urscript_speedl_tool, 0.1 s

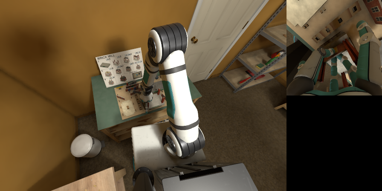R 25 845 446, 0 100 6, 94 -2 34, 6, tips 0 -10 146, 89 -29 145, 8 9 147, -7 9 148, -98 -31 141. Base. Camera 920, 0 86 51, 100 0 0

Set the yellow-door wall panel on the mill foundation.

speedl(in_tool([0.000, -0.001, -0.039, 0.00, 0.00, 0.00]), a=5)
rq_move(230)
set_thumb([0.000, -0.032, 0.002])
set_index([0.056, -0.020, -0.031])
set_middle([0.011, 0.023, -0.003])
set_ring([-0.013, 0.024, -0.003])
set_little([-0.039, -0.015, -0.028])
set_base([0.000, 0.000, 0.00])
